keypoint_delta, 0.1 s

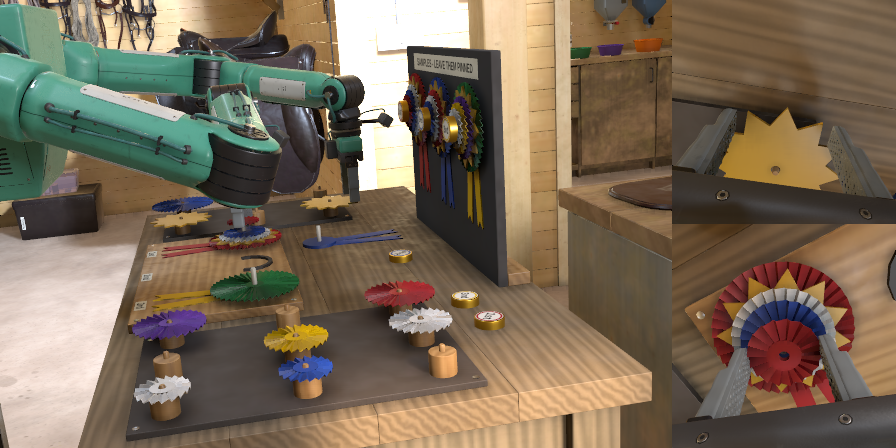R -202 335 1437, 0 100 0, -11 0 -99, 57. L 3 349 1643, 0 100 -1, 16 -1 -99, 77. Base. Camera 1281, -2 24 97, 100 8 0

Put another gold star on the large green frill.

R500505500499500495500500504 L500506500 B500500500
